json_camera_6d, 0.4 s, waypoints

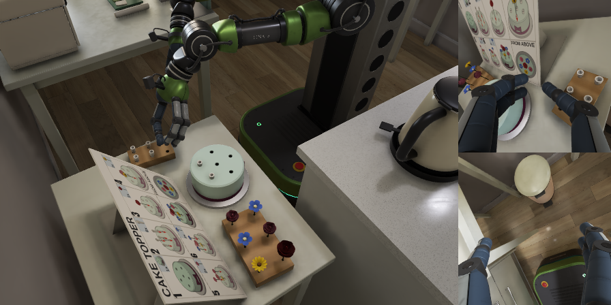R -170 -222 1103, -24 83 51, -17 -55 82, 126, tips 0 -75 146, 12 74 147, -12 74 147. L -146 -31 850, -12 99 -7, -75 -5 66, 21, tips 0 20 146, 12 -18 146, -12 -18 147. Base. Camera 730, 0 -64 -77
{"right": {"position": [-0.170, -0.222, 1.103], "rotation": [-0.958, -0.108, -0.267, -0.165, -0.553, 0.817], "gripper": 0.126, "thumb": [0.000, -0.075, 0.146], "index": [0.012, 0.074, 0.147], "middle": [-0.012, 0.074, 0.147]}, "left": {"position": [-0.146, -0.031, 0.850], "rotation": [-0.655, -0.130, -0.744, -0.746, -0.048, 0.665], "gripper": 0.021, "thumb": [0.000, 0.020, 0.146], "index": [0.012, -0.018, 0.146], "middle": [-0.012, -0.018, 0.147]}, "base": [0.000, 0.000, 0.000]}

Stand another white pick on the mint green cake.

{"right": {"position": [-0.170, -0.222, 1.103], "rotation": [-0.958, -0.108, -0.267, -0.165, -0.552, 0.817], "gripper": 0.126, "thumb": [0.000, -0.075, 0.146], "index": [0.012, 0.074, 0.147], "middle": [-0.012, 0.074, 0.147]}, "left": {"position": [-0.207, -0.045, 0.892], "rotation": [-0.653, -0.160, -0.741, -0.737, -0.094, 0.670], "gripper": 0.021, "thumb": [0.000, 0.020, 0.146], "index": [0.012, -0.017, 0.146], "middle": [-0.012, -0.017, 0.147]}, "base": [0.000, 0.000, 0.000]}
